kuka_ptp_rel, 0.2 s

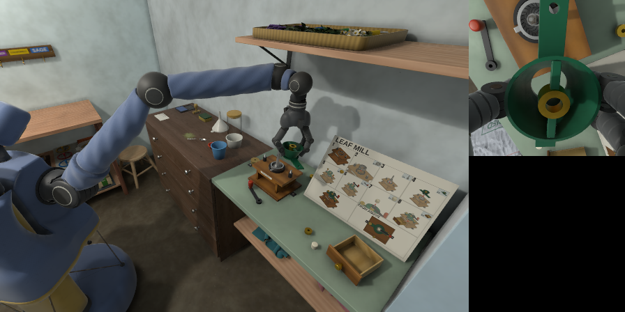R joints -14 140 -65 50 -57 86 122, 264 -1107 215, -1 0 -100, 35 -94 0, 49, tips 0 -34 175, 15 38 178, -15 38 178. Torso joints 273. Base. Camera -509 -1015 699, 82 14 -56, 16 -99 -2

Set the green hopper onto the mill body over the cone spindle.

PTP_REL {A1 0.48, A2 2.77, A3 2.45, A4 4.90, A5 4.59, A6 -1.78, A7 -7.34}
GRIP(34.7)
SET_base({forward 0.0, left 0.0, turn_left 0.05})
